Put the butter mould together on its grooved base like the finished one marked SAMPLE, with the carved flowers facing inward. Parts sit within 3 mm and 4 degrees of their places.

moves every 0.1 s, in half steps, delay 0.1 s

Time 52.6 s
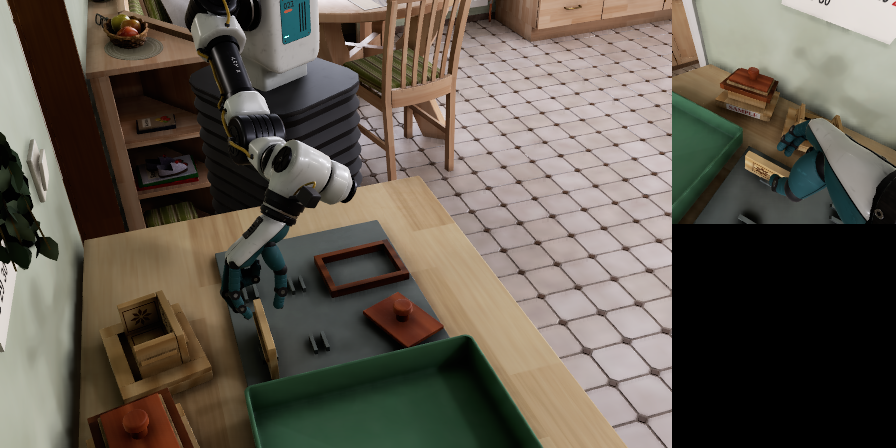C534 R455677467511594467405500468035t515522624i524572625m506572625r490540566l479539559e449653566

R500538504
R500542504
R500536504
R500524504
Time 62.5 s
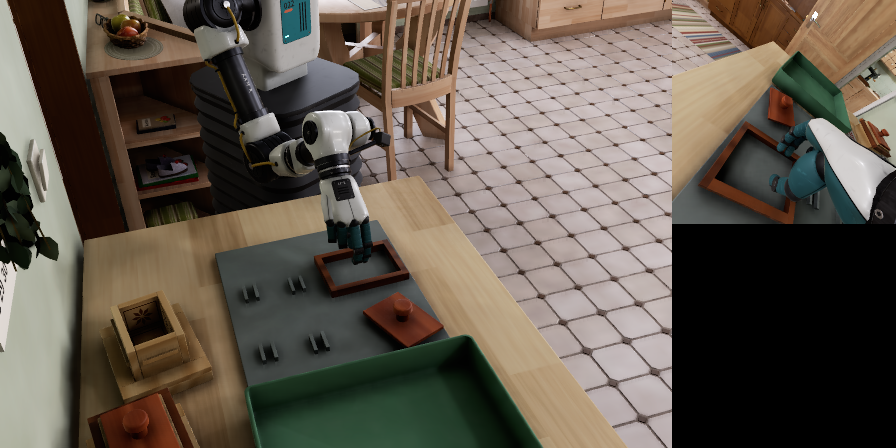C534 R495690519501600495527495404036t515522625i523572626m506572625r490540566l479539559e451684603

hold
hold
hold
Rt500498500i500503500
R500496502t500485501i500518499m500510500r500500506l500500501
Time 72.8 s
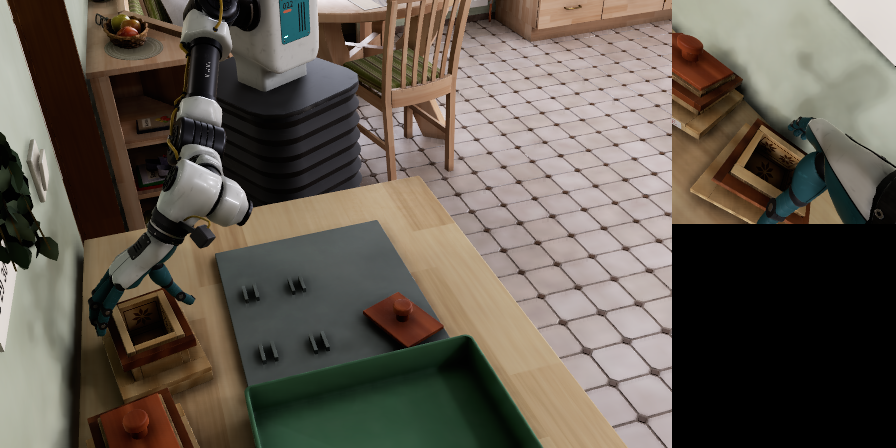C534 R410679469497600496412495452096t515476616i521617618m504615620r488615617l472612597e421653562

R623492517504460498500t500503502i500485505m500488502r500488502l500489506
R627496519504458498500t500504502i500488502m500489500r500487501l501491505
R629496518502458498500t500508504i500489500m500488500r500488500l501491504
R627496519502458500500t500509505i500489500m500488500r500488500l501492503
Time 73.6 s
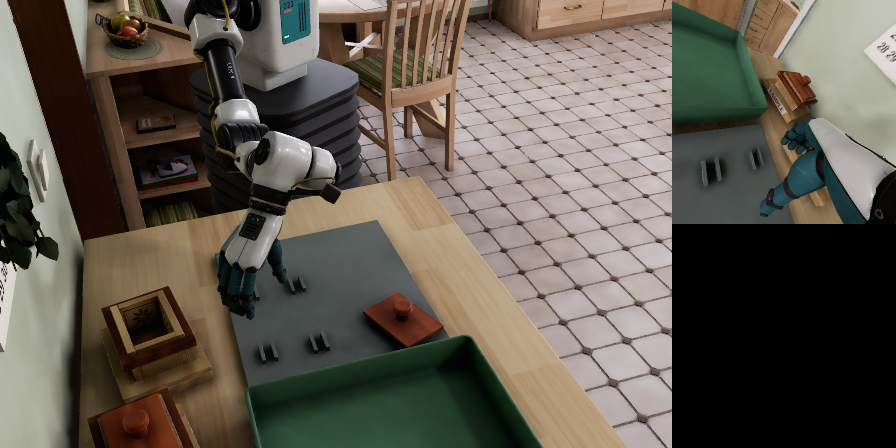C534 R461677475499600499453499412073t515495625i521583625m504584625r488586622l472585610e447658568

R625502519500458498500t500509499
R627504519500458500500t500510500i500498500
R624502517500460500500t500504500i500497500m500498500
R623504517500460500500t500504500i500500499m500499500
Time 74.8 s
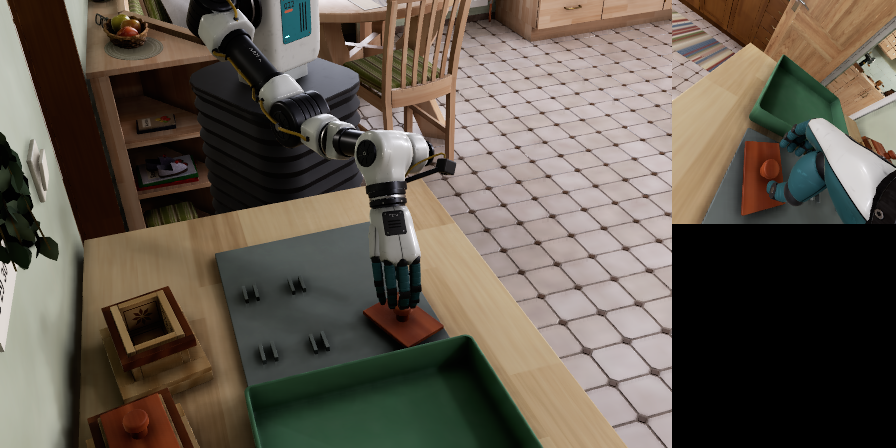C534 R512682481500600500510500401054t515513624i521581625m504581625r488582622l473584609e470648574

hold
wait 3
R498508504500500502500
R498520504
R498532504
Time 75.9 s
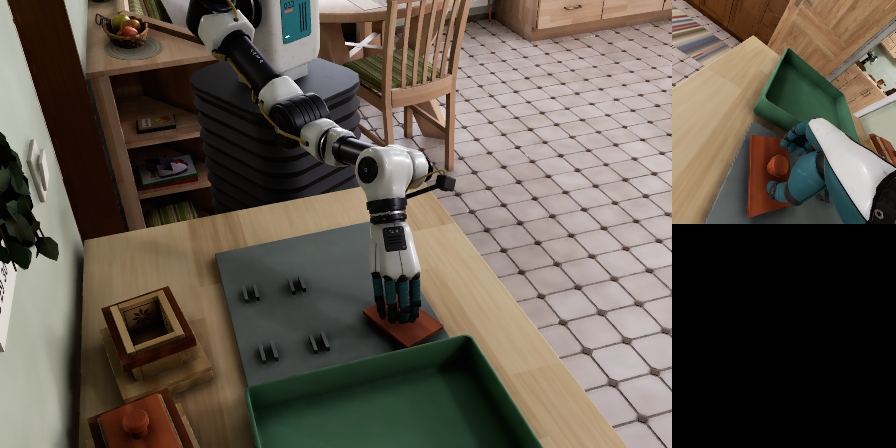C534 R512690481500600500510500400054t515512624i521581625m504581625r488582622l473584609e470649575

hold
R498496502
hold
hold
hold
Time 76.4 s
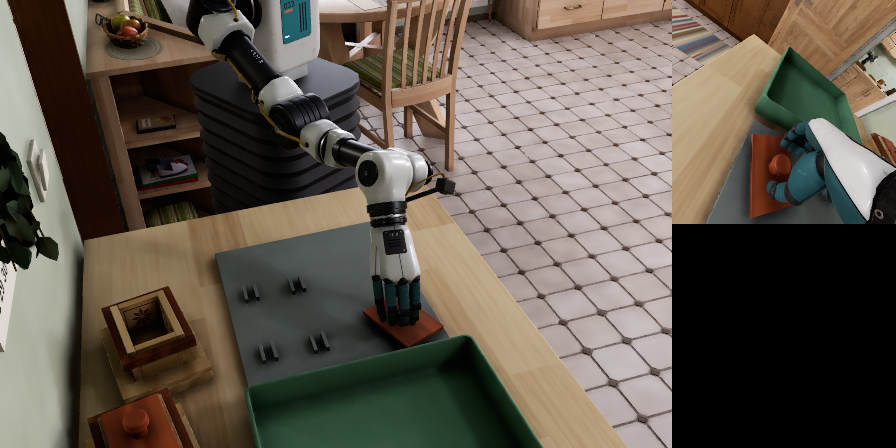C534 R512691481500600500510500401054t515512624i521581625m504581625r488582622l473584609e470650575

Rt501507500i500495500m500496500
Rt500509501i502497501m499497501
Rt501512500i502493500m499494499
Rt501512499i502493499m499494498
Rt501513498i501493499m500494498
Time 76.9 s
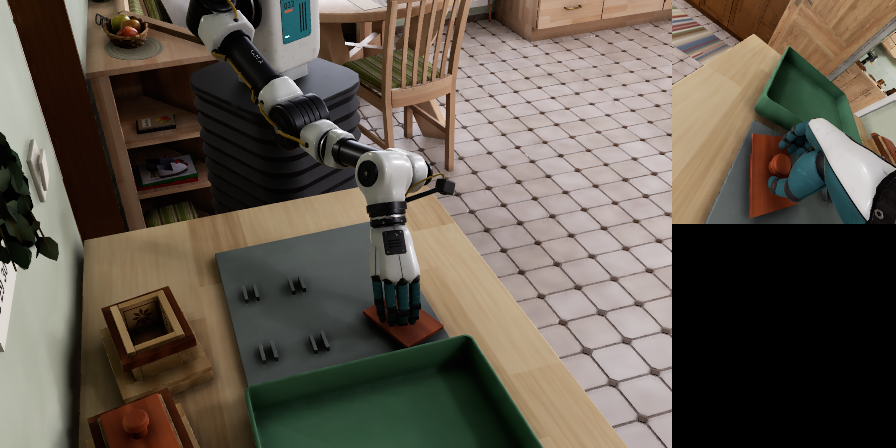C534 R512691481500600500510500400039t516522625i523576626m503577625r488582622l473584609e470650575

Rt501512498i500494499m500494498
Rt501512498i499494499m501494498
Rt501512498i499494499m501494498
Rt500512497m501494498
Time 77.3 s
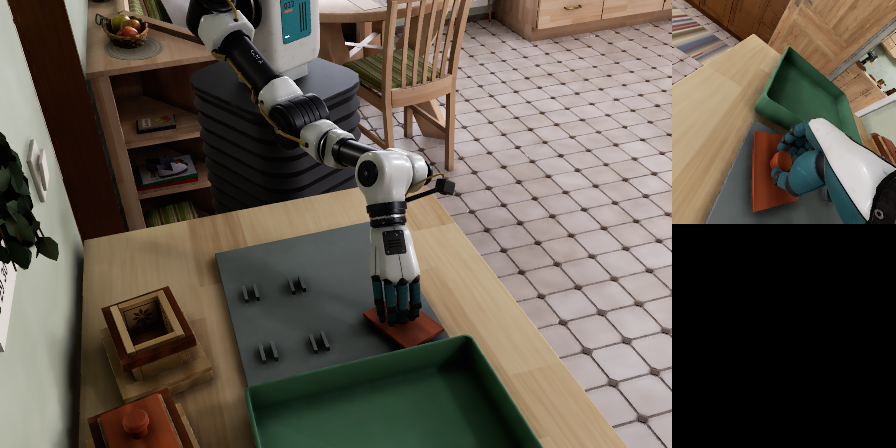C534 R512691481500600500510500400024t517532624i523570625m503571623r488582622l473584609e470650575

Ri499494499
Rt499512497
hold
Rt499512497
R498488504
R496472502
R480456500
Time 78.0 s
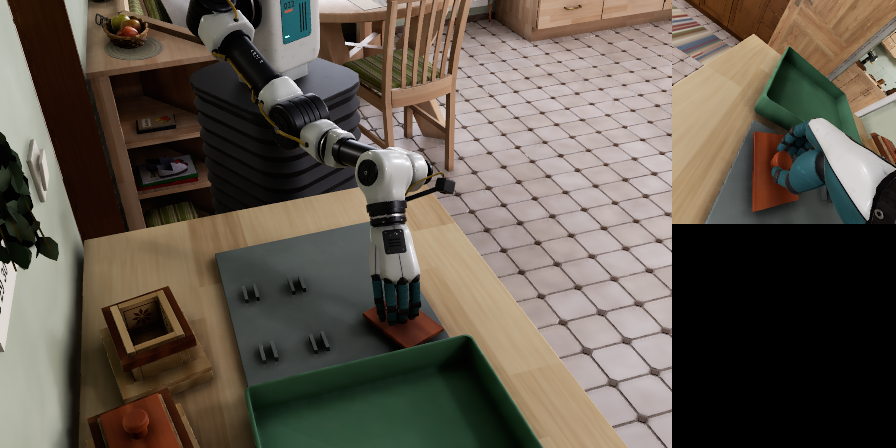C534 R512691481500600500510500400023t516533624i523570625m504571623r488582622l473584609e470650575

R449448497500502500500
R417452497500504500500
R395454493500506500500
R385458492500506500500
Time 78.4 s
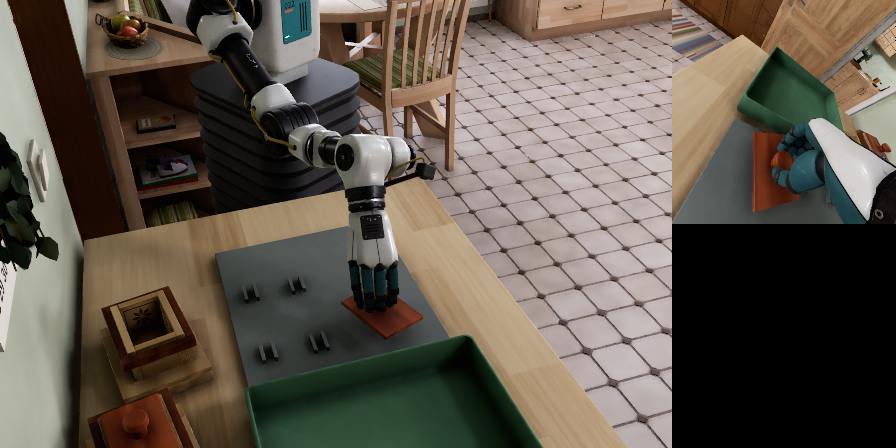C534 R498681480500600500508500400023t516533624i523570625m504571623r488582622l473584609e461655573

R380460491500506500500
R378464491500506500500
R378464491500506500500
R378466491500506500500
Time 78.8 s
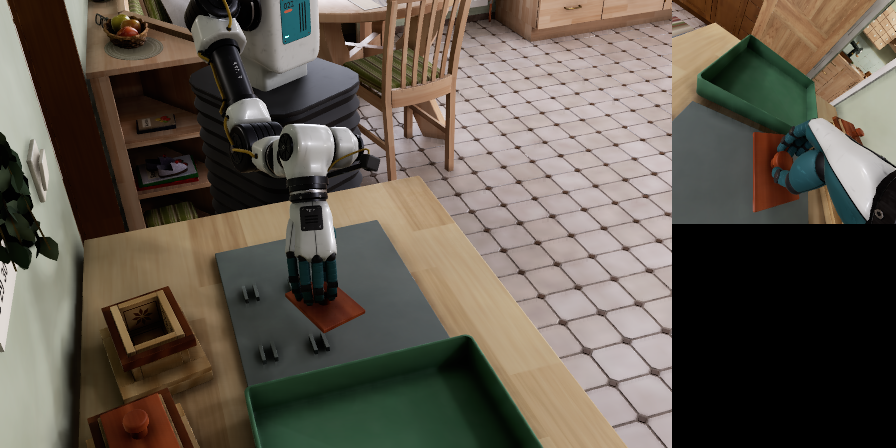C534 R477676478500600499504499400023t516533624i523569625m504571623r488582622l473584609e448660570

R378468491
R378472489500506502500
R376474489500506502500
R376476491500506500500
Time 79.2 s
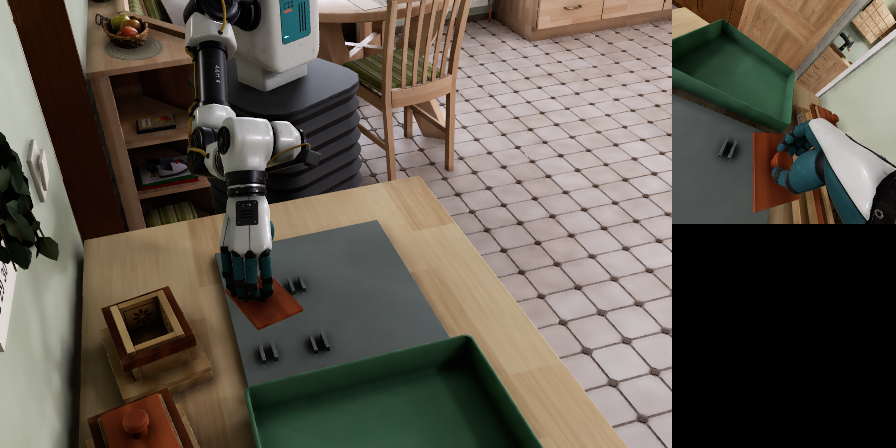C534 R450670475500600499500499400023t516533624i523569625m504571623r488582622l473584609e422659566

R376478491500506500500
R378480491500506500500
R378482491500506500500
R387486492500506500500
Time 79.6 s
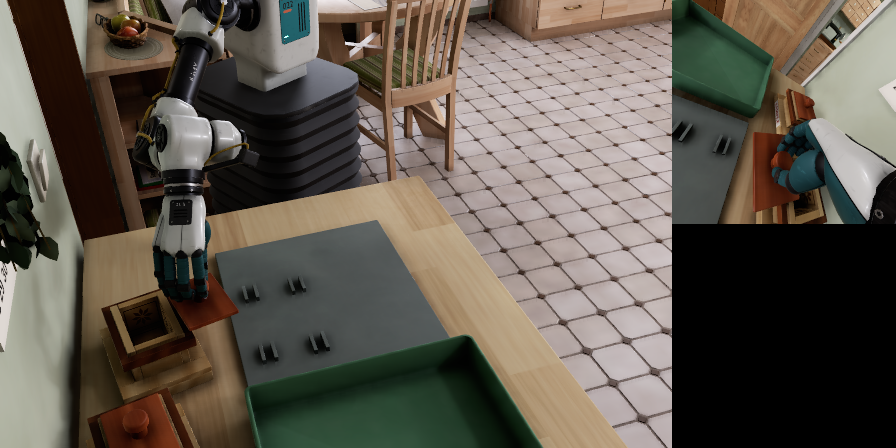C534 R426667473499600500496500400023t516533624i523569625m504571623r488582622l473584609e397651566

R405490494
R427496496500504500500
R451502497
R474504501
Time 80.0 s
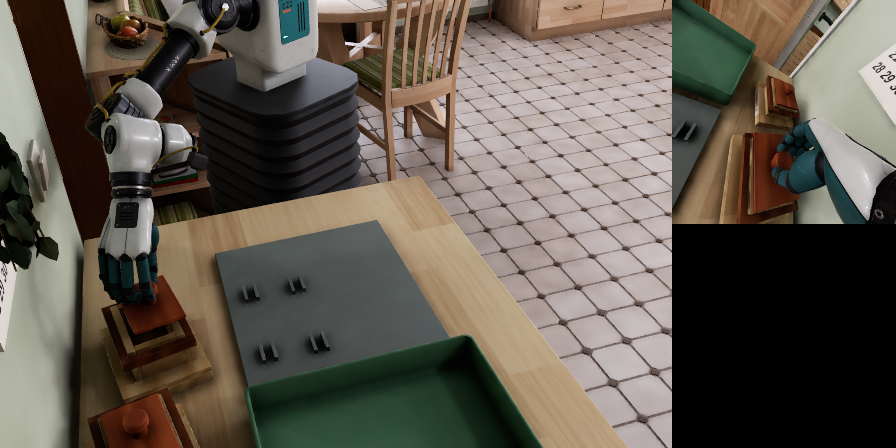C534 R410667472500600500494500400023t515533624i523569625m504571623r488582622l473584609e382641569

R488500503
hold
hold
hold
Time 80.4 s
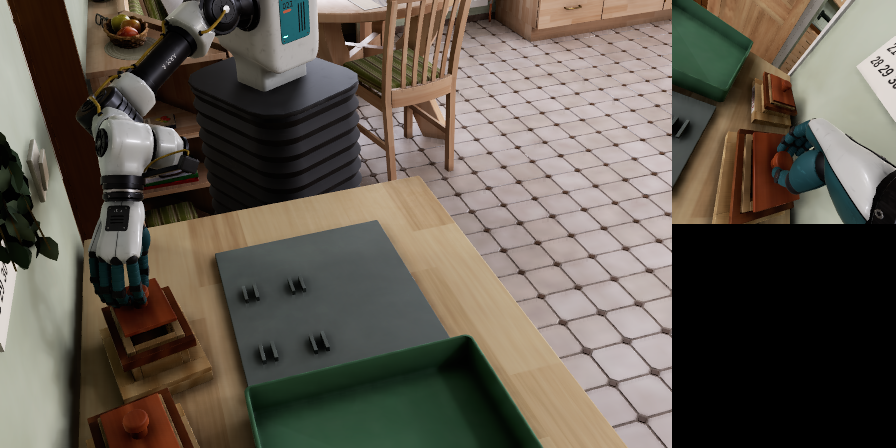C534 R409668472500600500493500400023t515533624i523569625m504571623r488582622l473584609e380639569

hold
R500496502
hold
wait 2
R502500504498502500500
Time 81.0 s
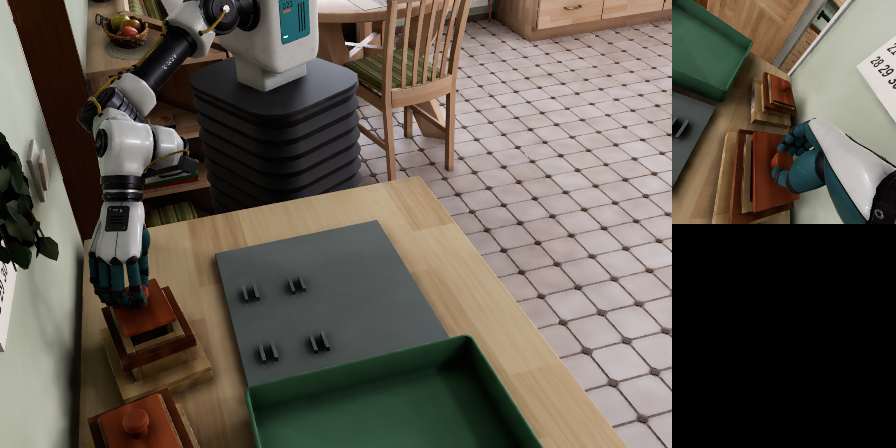C534 R409668471500600500493500400023t515533624i523569625m504571623r488582622l473584609e381640569

R502506504498502498500
R502510504
R500508502500502498500
R502508502
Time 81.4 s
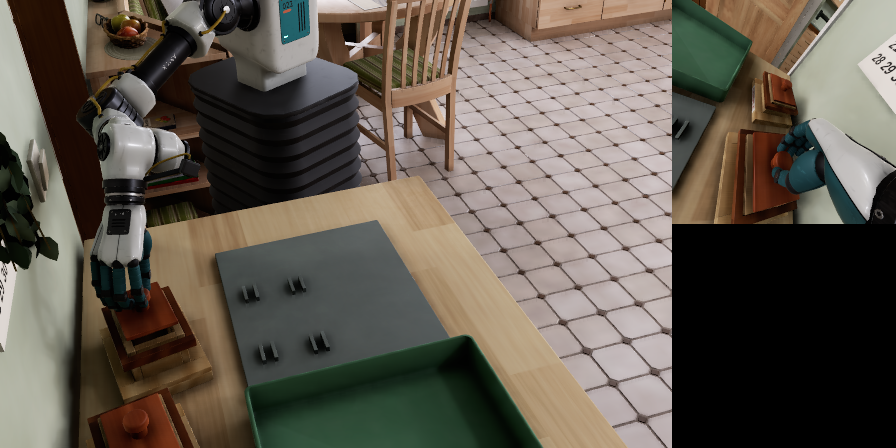C534 R409670471500600499493499400023t515533624i523569625m504571623r488582622l473584609e380640570

R502508502
R500508504
R500506504
R500506504
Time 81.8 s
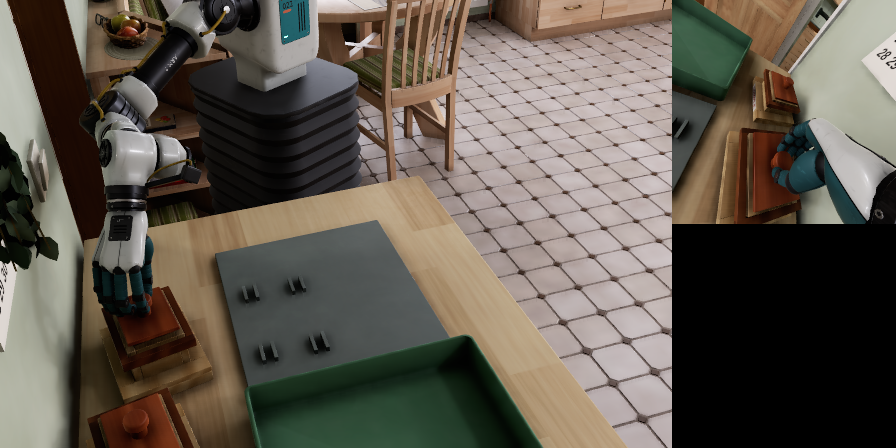C534 R409672471501600499492499400023t515533624i523569625m504571623r488582622l473584609e381642570

R500506504
R498504504
hold
hold
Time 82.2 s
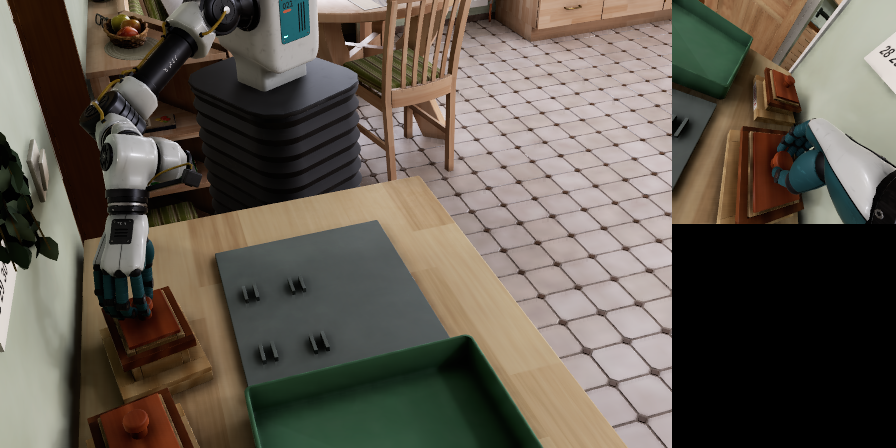C534 R409673471501600499492499400023t516533624i523570625m504571623r488582622l473584609e381642570

hold
Rt500506498i500497499m500497499
Rt499500500i500499500m500499500
Rt500498500i500502500m500502500r500502500l500502500
R500496502t500496500i500504500m500504500r500505500l500505500
R500482502t500484500i500511500m500511501r500511500l500507500
R505464506t500479499i499514500m500514501
R520448514t500484500i498508501m500508502r500503500l501500500
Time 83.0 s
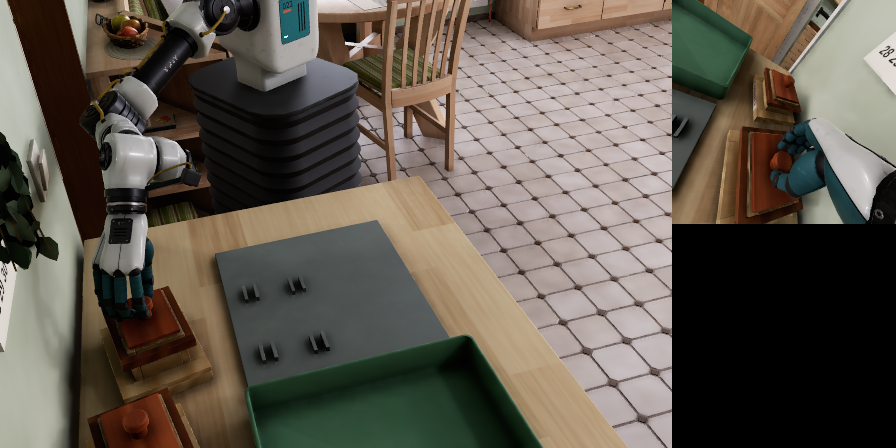C534 R409671471501600499492499400047t515519625i523580625m504582624r488591622l472591609e381641570

R539444524t500493500i498501500m500500501r500496500l500499500
R564446537500500502500m500496501r500492500l500494500
R584452547r500492500l499497500
R594458552l499497500
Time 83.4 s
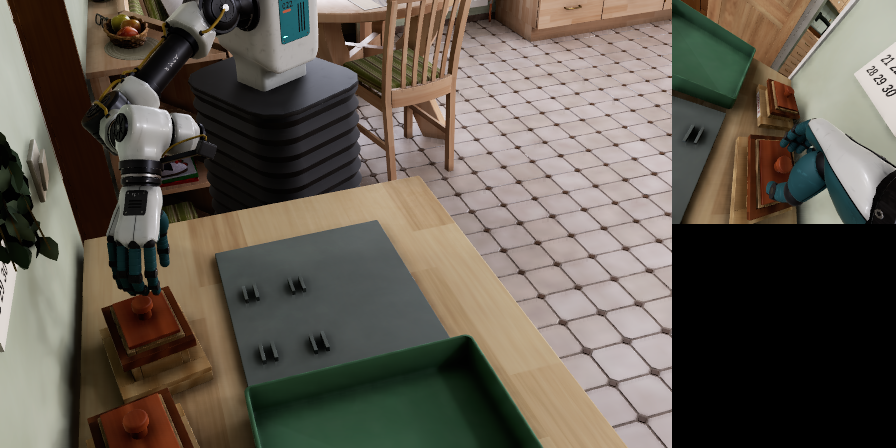C534 R418662476500600499492499400055t515512625i521581625m504582625r488586622l473587609e383642569

R590462551l500498500
R579468546
R564474537
R547480527
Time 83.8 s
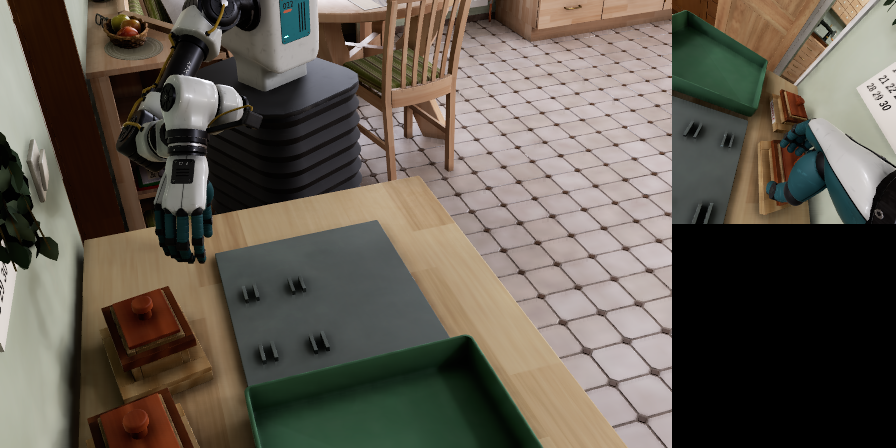C534 R434656485500600499492499400054t515512625i521581625m504581625r488582622l472584609e397651566

R532484519
R515490510
hold
R500496504
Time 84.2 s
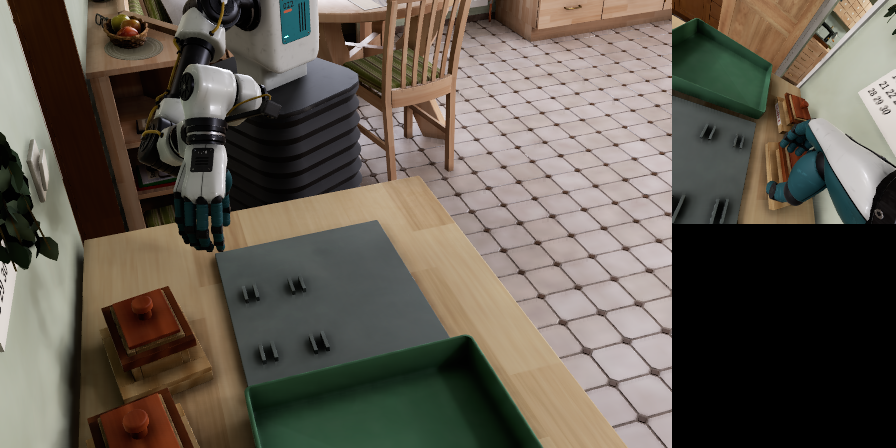C534 R440654487500600499492499400054t515512625i521581625m504581625r488582622l473584609e406655565

hold
hold
hold
hold
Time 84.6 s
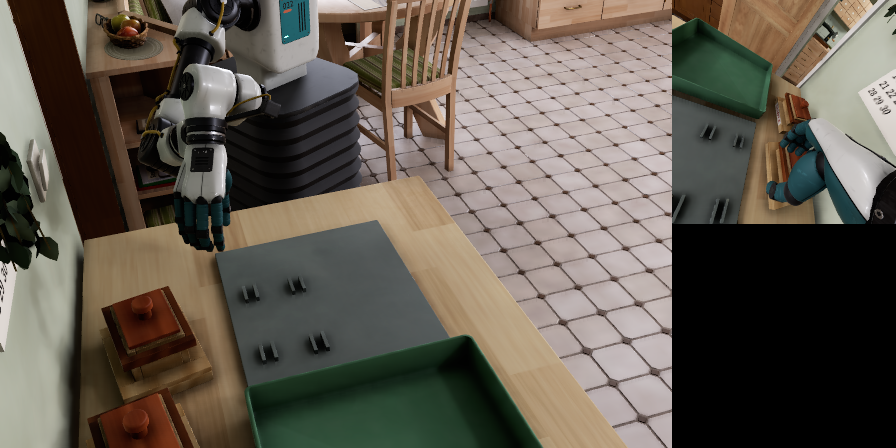C534 R440654488500600499492499400054t515512625i521581625m504581625r488582622l473584609e406655565

hold
hold
hold
hold
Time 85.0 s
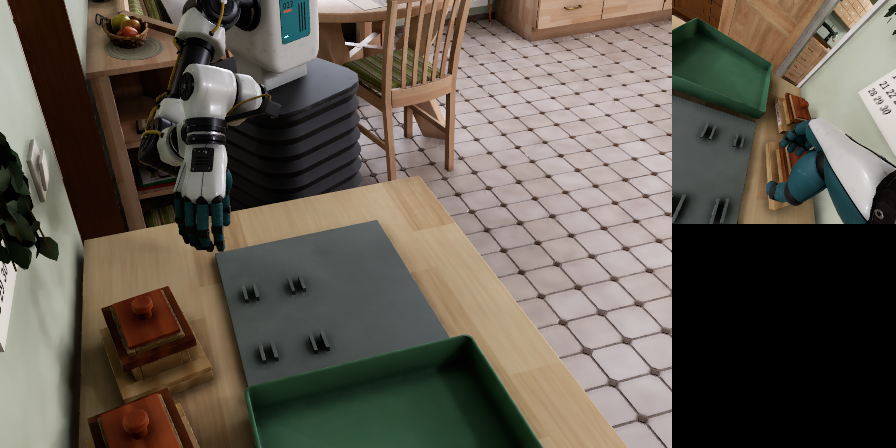C534 R440654488500600499492499400054t515512625i521581625m504581625r488582622l473584609e406655565

done
